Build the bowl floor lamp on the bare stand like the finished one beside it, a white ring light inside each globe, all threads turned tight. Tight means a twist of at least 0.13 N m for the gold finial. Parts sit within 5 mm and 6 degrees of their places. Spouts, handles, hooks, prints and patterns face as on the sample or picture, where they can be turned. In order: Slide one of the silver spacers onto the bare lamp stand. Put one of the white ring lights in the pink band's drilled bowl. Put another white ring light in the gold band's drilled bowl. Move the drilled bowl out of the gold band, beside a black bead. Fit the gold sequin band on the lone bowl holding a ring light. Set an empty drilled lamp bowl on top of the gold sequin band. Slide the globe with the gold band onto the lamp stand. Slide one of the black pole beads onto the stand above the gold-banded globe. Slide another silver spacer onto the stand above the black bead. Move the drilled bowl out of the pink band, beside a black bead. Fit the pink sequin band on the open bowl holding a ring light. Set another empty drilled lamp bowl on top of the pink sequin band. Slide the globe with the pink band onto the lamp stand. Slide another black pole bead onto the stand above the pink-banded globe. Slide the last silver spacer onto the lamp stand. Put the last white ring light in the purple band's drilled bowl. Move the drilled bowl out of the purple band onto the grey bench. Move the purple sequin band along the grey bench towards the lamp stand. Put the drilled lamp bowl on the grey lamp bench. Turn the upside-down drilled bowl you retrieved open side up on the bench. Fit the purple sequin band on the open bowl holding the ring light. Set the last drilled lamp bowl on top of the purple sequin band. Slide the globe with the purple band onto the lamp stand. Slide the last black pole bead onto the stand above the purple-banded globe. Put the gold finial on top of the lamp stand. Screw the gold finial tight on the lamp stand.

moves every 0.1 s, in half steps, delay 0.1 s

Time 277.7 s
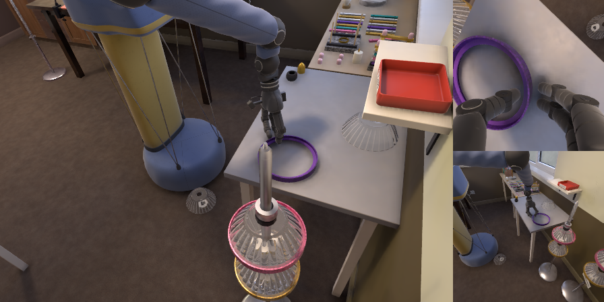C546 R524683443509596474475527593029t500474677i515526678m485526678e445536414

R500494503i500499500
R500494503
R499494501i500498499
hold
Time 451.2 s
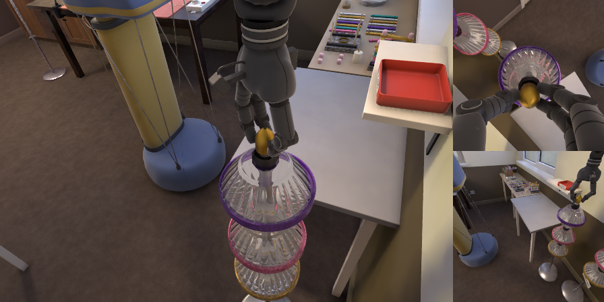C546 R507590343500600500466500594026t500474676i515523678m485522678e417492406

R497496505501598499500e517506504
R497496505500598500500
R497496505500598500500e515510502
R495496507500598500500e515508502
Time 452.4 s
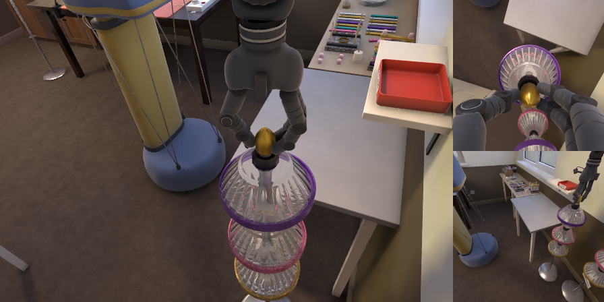C546 R506590343500600500597500476026t500474676i515523678m485522678e416493406

R499496508500598500500e514510504
R499496508500598500500e517508504
R501496507501598499500e517508504
R501496507501598499500e517508504
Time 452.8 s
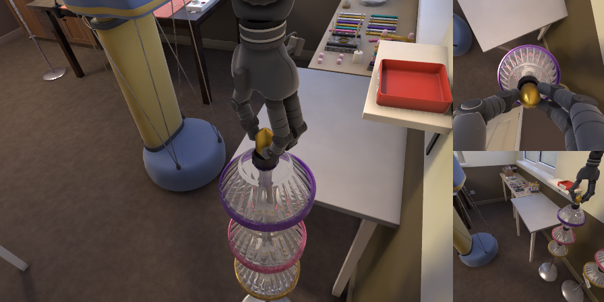C546 R506590343500600500557500418026t500475676i515524678m485523678e416493406

R501496507500590500500
R502496506500572500500e517512504
R501496504499552499500
R500496506500526500500
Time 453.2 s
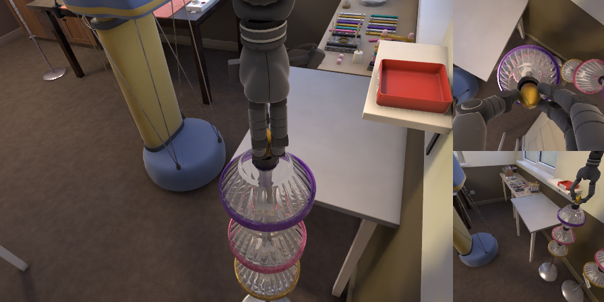C546 R507590343500600500500500400026t500475676i515524678m485523678e417494406

R500496506500508500500
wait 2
Rt500506499i500495499m500495499
Rt500501500i500499500m500499500
Rt500499500i500501500m500501500
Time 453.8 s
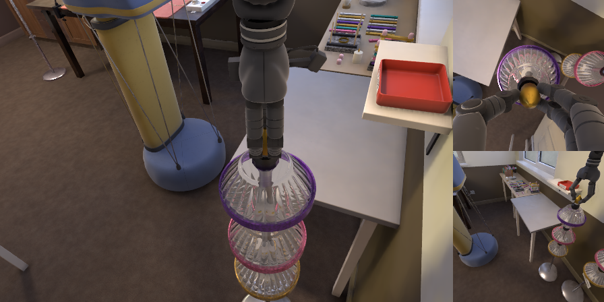C546 R507590344500600500493500400027t500474676i515524678m485524678e417494405

Rt500497500i500502500m500502500
Rt500496500i500503500m500503500
Rt500495500i500505500m500506500
Rm500506500
hold
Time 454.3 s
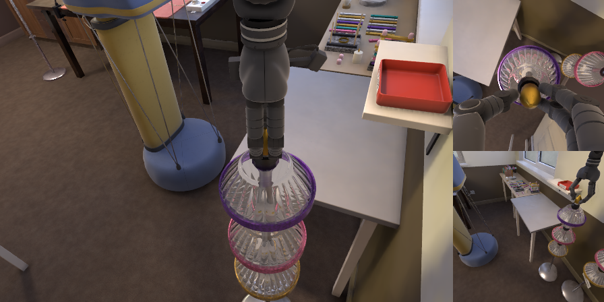C546 R507590344500600500493500400035t500470677i515528679m485527679e417494406

hold
Rm500500499
R498496504500492500500e517496507
R498496504500472500500e518482511
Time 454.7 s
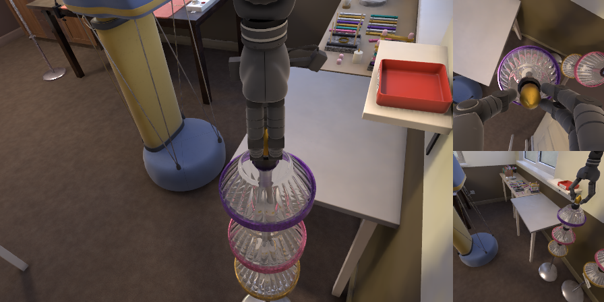C546 R507590344500600500493500400040t500468676i515531679m485531678e417494405

R498494504500446500500
R497496503500420500500e521484511
R497496503500404500500
R498496504497398500500
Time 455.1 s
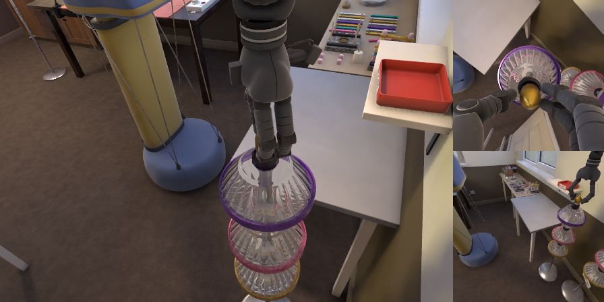C546 R507590344500600500530500405040t500468676i515531679m485531678e417489407

R498496504497398500500
R497496503500404500500
R497496503500410500500
R498496504499408501500
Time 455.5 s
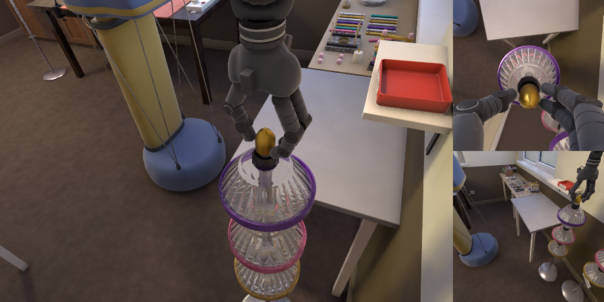C546 R507590343500600500586500450040t500468676i515531679m485531678e418485408

R500494503499404501500
R500496503499398501500e526484514
R499496501500394500500
R499494501500394500500
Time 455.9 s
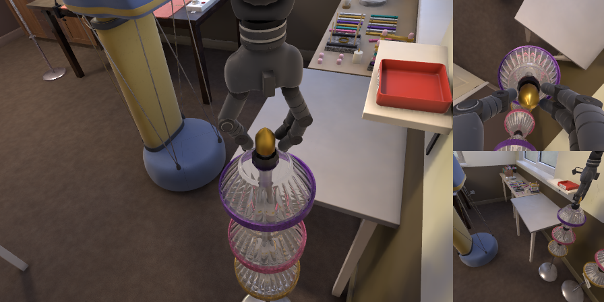C546 R507590343500600500598500518040t500468676i515531679m485531678e419480410

R498496504500398500500
R500496503499400501500
R500496503499400501500
R500496503500402500500
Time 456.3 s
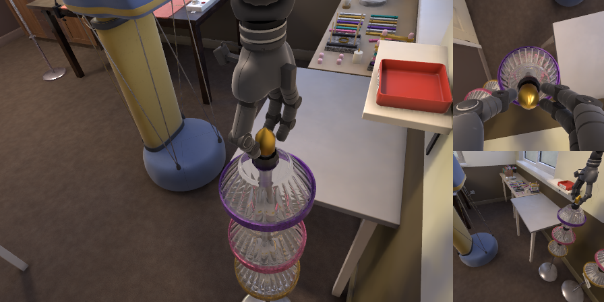C546 R507590343500600500558500581040t500468676i515531679m485531678e421476413

R498496504500402500500
R498496504499402499500
R500496506499402499500
R500496503499402501500
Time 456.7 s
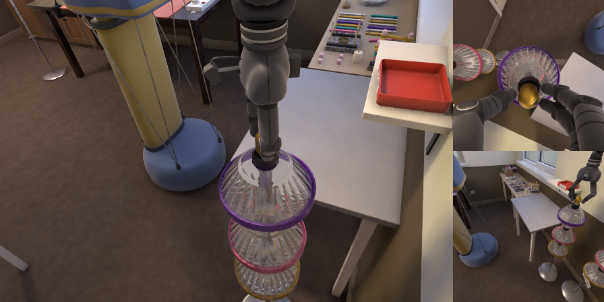C546 R507590343500600500489500599040t500468676i515531679m485531678e421475413

R501496504499402501500
R501498504499402501500
R500496506500400500500
R498496504500400500500
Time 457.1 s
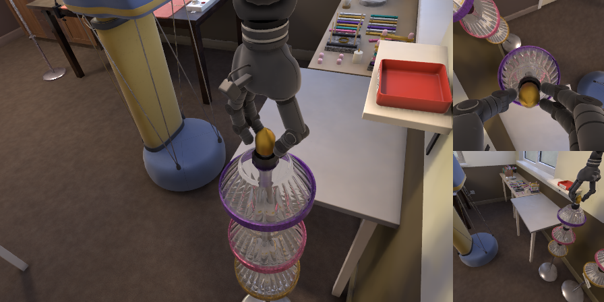C546 R507590343500600500426500567040t500468676i515531679m485531678e422476413

R498496504500408500500e510522496
R497496505500426500500e507528493
R498496504500448500500e507528493
R498496504500474500500
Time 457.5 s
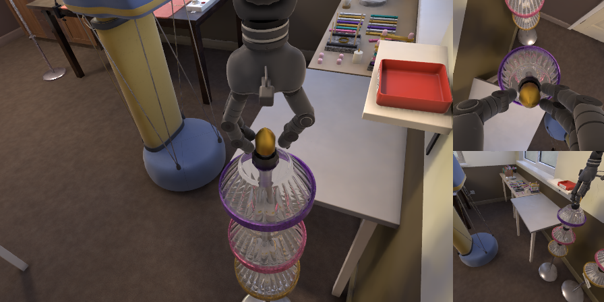C546 R507590343500600500400500508040t500468676i515531679m485531678e421477412

R500496506
hold
Rt500505500i500494499m500496500
hold
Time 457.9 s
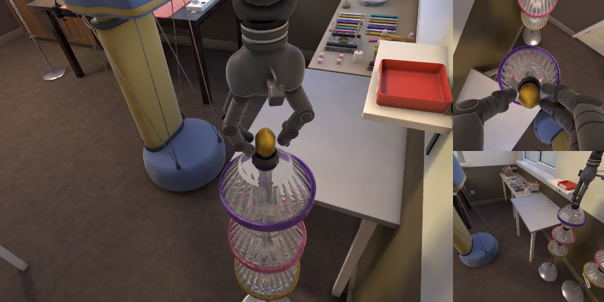C546 R507590343500600501400500496040t500468676i515531679m485531678e421478411

hold
Rt500505500i500495500m500496500
Rt500500501m500496500
Rt500499500i500501500
